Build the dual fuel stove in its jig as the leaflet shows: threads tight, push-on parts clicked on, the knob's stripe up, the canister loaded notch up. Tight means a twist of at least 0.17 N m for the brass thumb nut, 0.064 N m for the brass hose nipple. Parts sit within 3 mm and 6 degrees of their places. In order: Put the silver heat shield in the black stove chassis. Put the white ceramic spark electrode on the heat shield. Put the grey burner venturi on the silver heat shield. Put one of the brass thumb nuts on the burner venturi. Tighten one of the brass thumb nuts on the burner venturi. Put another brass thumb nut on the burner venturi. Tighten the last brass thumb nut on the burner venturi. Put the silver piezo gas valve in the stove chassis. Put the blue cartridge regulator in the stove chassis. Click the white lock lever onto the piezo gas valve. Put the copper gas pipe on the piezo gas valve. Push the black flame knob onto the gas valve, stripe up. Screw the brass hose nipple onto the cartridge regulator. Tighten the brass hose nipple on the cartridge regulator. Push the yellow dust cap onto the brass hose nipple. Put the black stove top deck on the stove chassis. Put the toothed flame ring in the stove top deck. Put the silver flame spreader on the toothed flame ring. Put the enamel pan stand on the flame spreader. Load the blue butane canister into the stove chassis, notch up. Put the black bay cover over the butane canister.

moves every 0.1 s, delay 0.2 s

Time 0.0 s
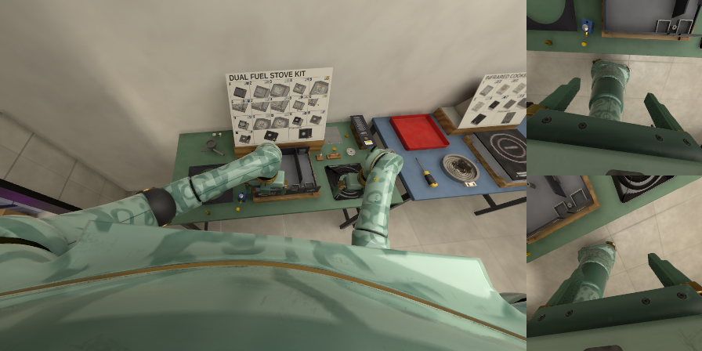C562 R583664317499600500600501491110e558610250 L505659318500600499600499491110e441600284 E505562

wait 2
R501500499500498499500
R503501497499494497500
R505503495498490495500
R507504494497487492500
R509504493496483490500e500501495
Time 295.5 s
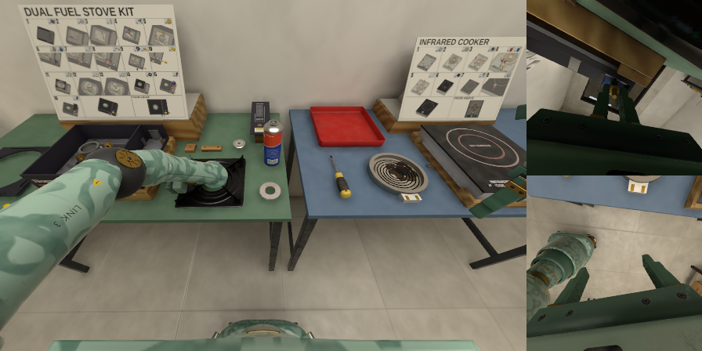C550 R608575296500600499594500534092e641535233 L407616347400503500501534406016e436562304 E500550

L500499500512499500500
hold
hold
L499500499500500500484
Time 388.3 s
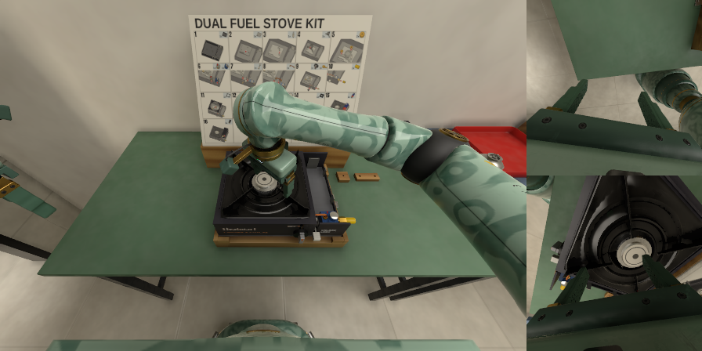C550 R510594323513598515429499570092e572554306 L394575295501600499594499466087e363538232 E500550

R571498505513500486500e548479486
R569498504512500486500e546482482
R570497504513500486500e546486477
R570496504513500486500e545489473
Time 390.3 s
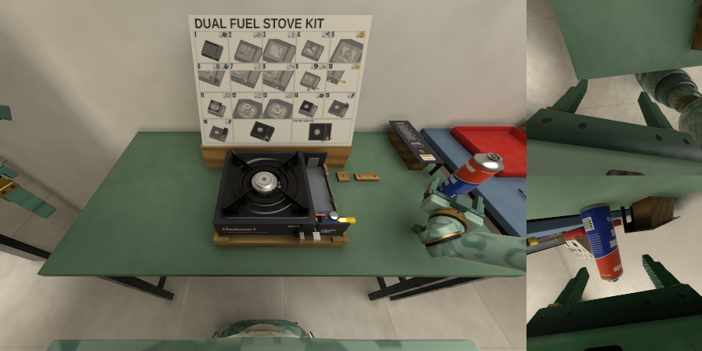C550 R644612331568506573427501568092e636553252 L394575295500600499594499466087e363538232 E500550

R504501500501500499500
R501500500
hold
R500500501500501500500
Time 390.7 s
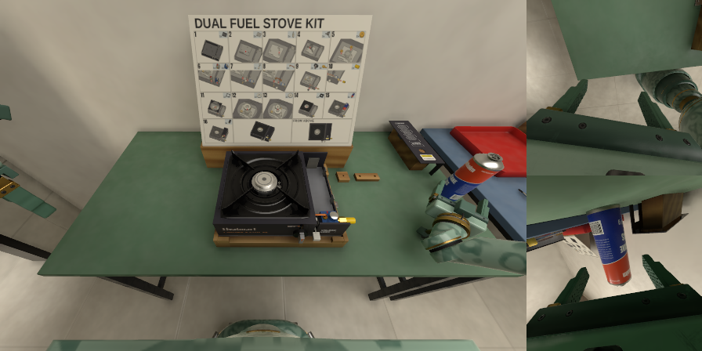C550 R649614331568500574426501568092e635555254 L394575295500600499594499466087e363538232 E500550

R501501503500503500500
R503501506500506500500
R508502511501508501500
R513502515501509501500
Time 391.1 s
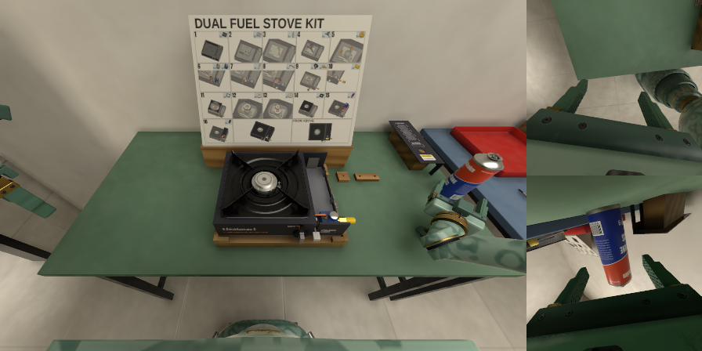C550 R650615332570500572428501570092e634556255 L394575295500600499594499466087e363538233 E500550

R518501518500506501500
R521500519500503500500
R520499517500501500500
R516500513
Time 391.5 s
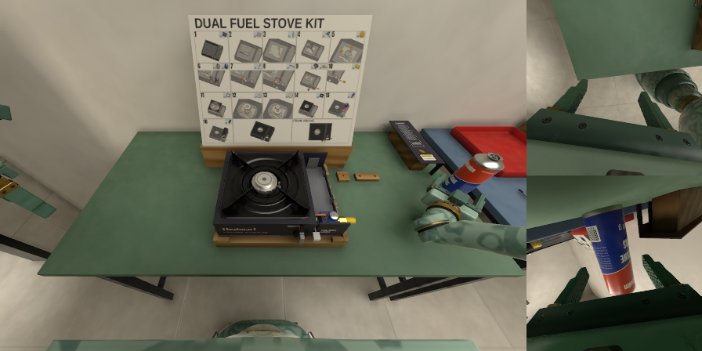C550 R656615339577500564436500577092e631559261 L394575295500600499594499466087e363538232 E500550

R511500508
R506500504
R502499502
hold
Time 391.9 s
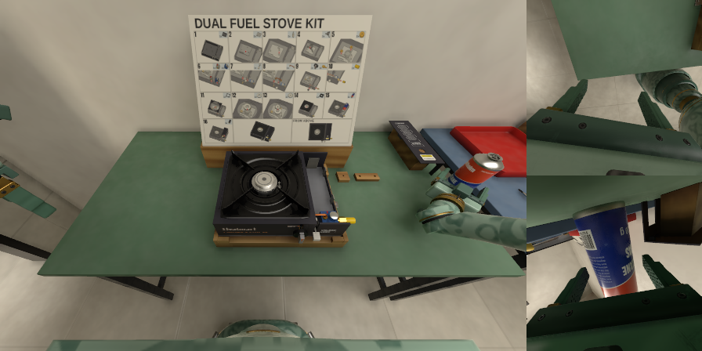C550 R662615344577500564436500577092e630559264 L394575295500600499594499466087e363538232 E500550

hold
hold
R501500499500500500460
R500500499500500500460
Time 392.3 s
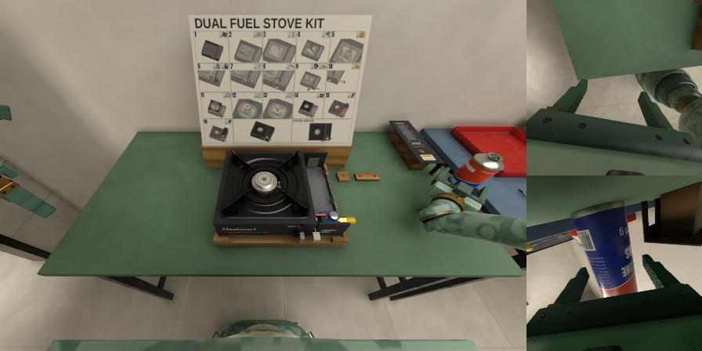C550 R662615345577500564436500577092e629559264 L394575295500600499594499466087e363538232 E500550

R500499499500500500460
R500499500500500500460
R500499500500500500490
R500499500500500500490
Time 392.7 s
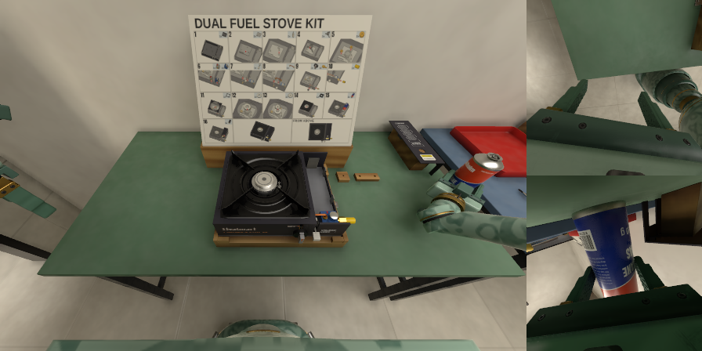C550 R662615344577500564436500577066e629559264 L394575295500600499594499466087e363538232 E500550

R500498500500500500490
R500494500
R500489500
R500484499
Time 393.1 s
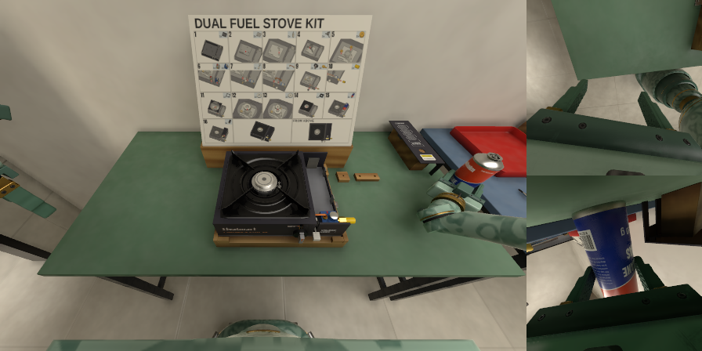C550 R662615344577501564436500577066e630559264 L394575295500600499594499466087e363538232 E500550

R500481499
R500483499
R500486500
R500492500
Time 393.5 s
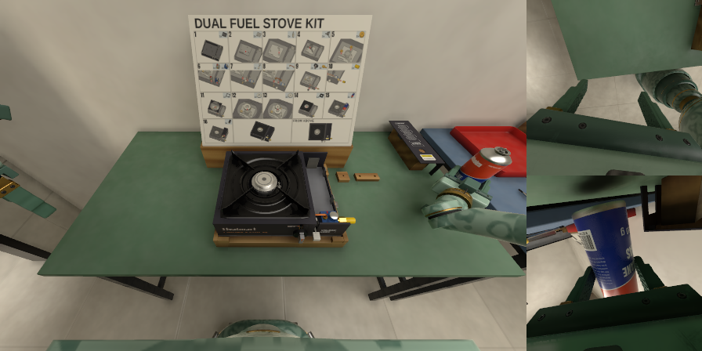C550 R662609344577501564436500577066e632556261 L394575295500600499594499466087e363538232 E500550

hold
hold
R494496499501504503500
R487493498502508507500e499496504
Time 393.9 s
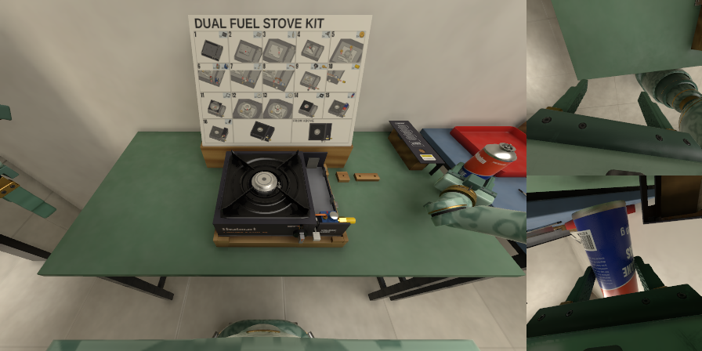C550 R662607344577501564436500577066e633554260 L394575295500600499594499466087e363538232 E500550

R478488497503513513500e498495507
R470484496504518518500e496495511
R464482496505522521500
R460482496506524522500
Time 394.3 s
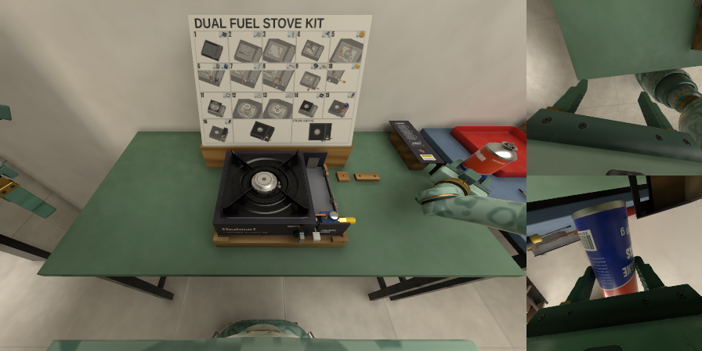C550 R656604343585510552448490585066e632553261 L394575295500600499594499466087e363538232 E500550

R458482495505524523500
R456483495505524524500
R455487495505524524500e482498528
R453491497505524524500e481486531
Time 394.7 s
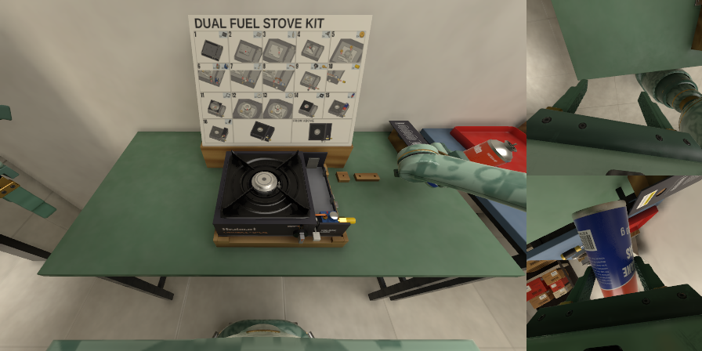C550 R640596341590537524486473595066e629553269 L394575295500600499594499466087e363538232 E500550

R451496498505524524500e480471533
R449499497505524524500e480464530
R447501496505525524500e481468524
R447502496505525524500
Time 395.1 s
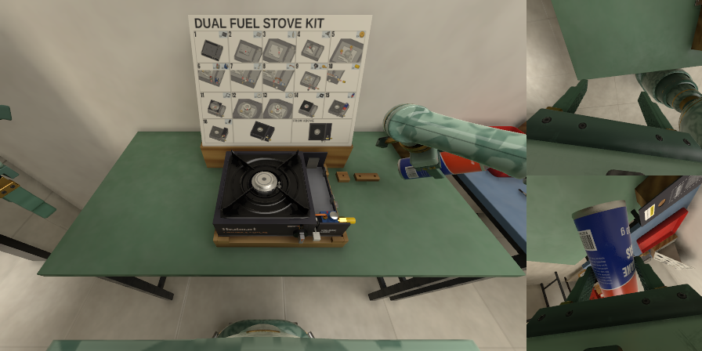C550 R620594340575566498529469590066e621548280 L394575295500600499594499466087e363538232 E500550

R445502497505525524500
R445502498505524524500
R445502499505524524500
R445503499505524525500
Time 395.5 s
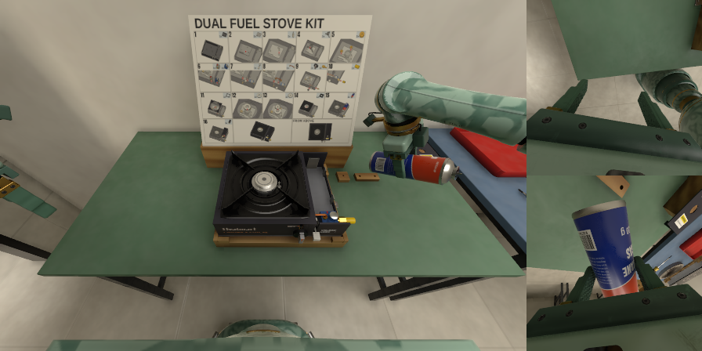C550 R598595338546587482568480571066e615538288 L394575295500600499594499466087e363538232 E500550

R445504499505525525500e501513499
R445506500505525524500
R445507501505525525500
R446506502505524525500
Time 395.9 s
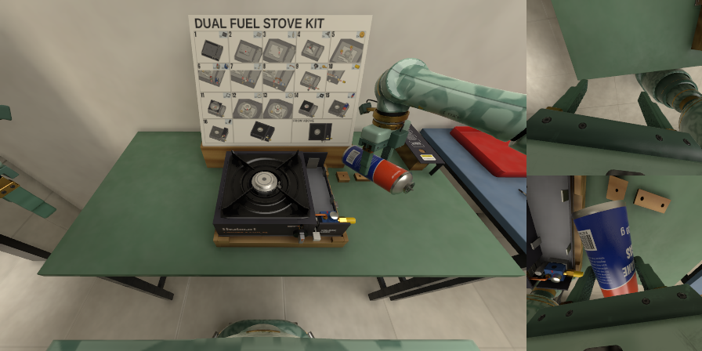C550 R575597338506598479591503542066e613540289 L394575295500600499594499466087e363538232 E500550

R449505502505523524500
R455505502505521521500
R465503502504516517500
R476501501502511512500
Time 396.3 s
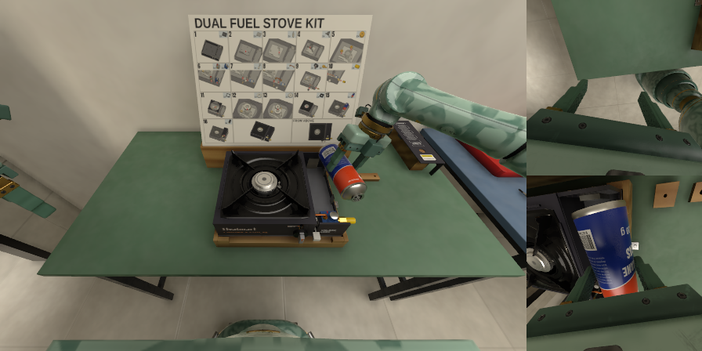C550 R553600339468594491594533511066e615547287 L394575295500600499594499466087e363538232 E500550

R488500500501506506500
R496499500
hold
hold
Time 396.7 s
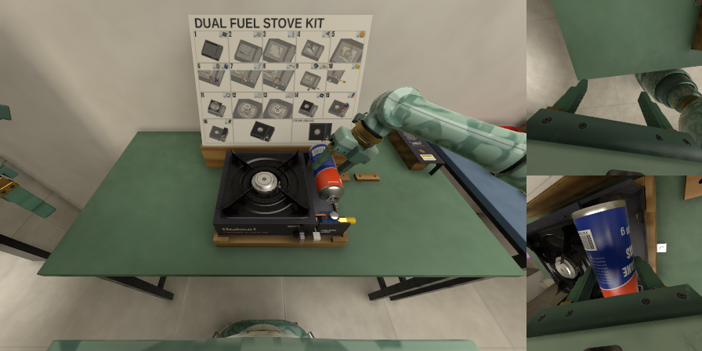C550 R545601339455589499589545500066e617552284 L394575295500600499594499466087e363538232 E500550

R499502499500500501500
R499507499
R499513500500500502500
R499516501500499502500
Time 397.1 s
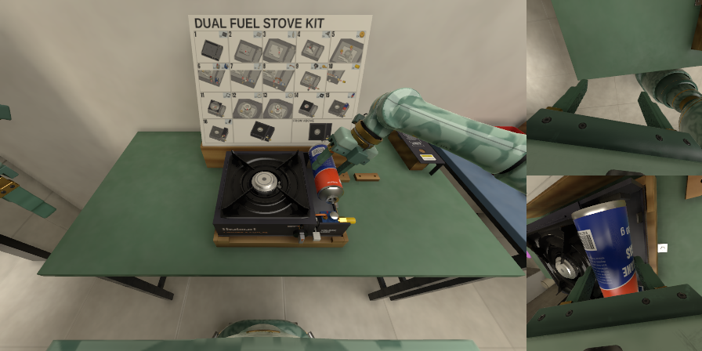C550 R545602339454589499589546499066e617552284 L394575295500600499594499466087e363538232 E500550

R499517502
R499516502500500501500
R498514501
R499512501
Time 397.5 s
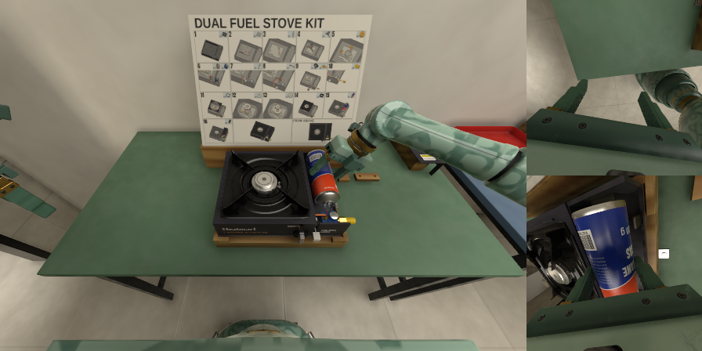C550 R544609340452588498588548500066e616556284 L394575295500600499594499466087e363538232 E500550

R499510500
R499508500
R500505500
R500502499
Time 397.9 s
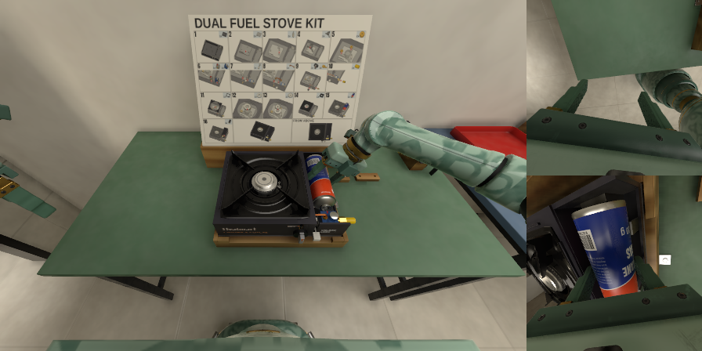C550 R544615341452588498588548500066e614559284 L394575295500600499594499466087e363538232 E500550

hold
hold
hold
R500500499500500500510
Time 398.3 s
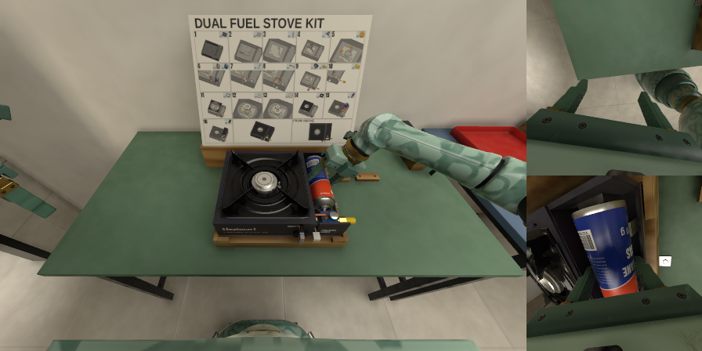C550 R544616341452588498588548500066e614560284 L394575295500600499594499466087e363538232 E500550

R500498499500500500504
R503491499
R507483500
R513475500
